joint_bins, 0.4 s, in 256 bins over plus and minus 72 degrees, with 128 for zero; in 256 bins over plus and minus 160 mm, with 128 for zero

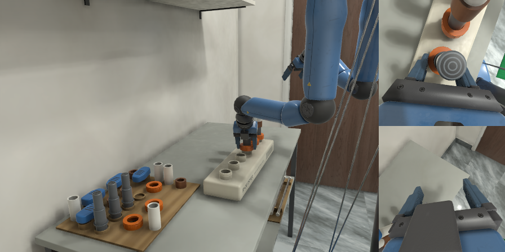R joints 24 -3 131 0 -83 0, 489 -398 348, 65 -29 -71, -40 -91 0, 94. L joints -11 -7 97 21 -72 128, 436 71 104, 23 -40 -89, -86 -51 1, 59. Torso joints 802. Base. Camera -314 1080 542, 71 -65 -27, -68 -73 -5

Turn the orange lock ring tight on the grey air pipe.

128 128 128 128 128 128 255 133 152 100 136 92 45 147 128 128 128 128
